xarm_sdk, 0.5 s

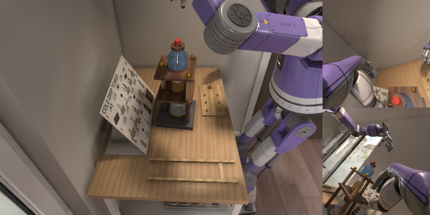R 236 -284 271, 57 53 -62, 45 43 78, 25, tips 15 27 125, 24 67 126, 7 66 125, -10 40 66. L 433 -57 569, 0 0 -100, -38 92 0, 70, tips 15 -4 125, 24 -89 126, 7 -89 126, -10 -40 66. Base. Camera 425 774 827, 8 -73 -68, -100 -6 -5
right.set_servo_cartesian([235.8, -284.3, 270.8, 128.6, 0.2, 133.0])
right.set_gripper_position(218)
right.move_thumb(14.8, 26.8, 124.6)
right.move_index(23.7, 66.7, 125.9)
right.move_middle(6.7, 66.3, 125.2)
right.move_ring(-10.0, 40.3, 65.6)
left.set_servo_cartesian([433.1, -57.0, 569.2, 179.9, -0.1, -157.6])
left.set_gripper_position(618)
left.move_thumb(15.3, -4.2, 124.7)
left.move_index(24.0, -88.7, 125.6)
left.move_middle(6.8, -89.3, 125.7)
left.move_ring(-9.9, -40.1, 65.7)
base.move(0.0, 0.0, 0.0)

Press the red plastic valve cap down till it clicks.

right.set_gripper_position(215)
right.move_thumb(14.9, 27.4, 124.6)
right.move_ring(-10.0, 40.3, 65.1)
left.set_servo_cartesian([433.1, -57.0, 577.2, 179.9, 0.0, -157.6])
left.set_gripper_position(616)
left.move_thumb(15.4, -4.3, 124.7)
left.move_index(24.0, -89.0, 125.6)
left.move_middle(6.7, -88.8, 125.6)
left.move_ring(-9.7, -40.8, 65.4)
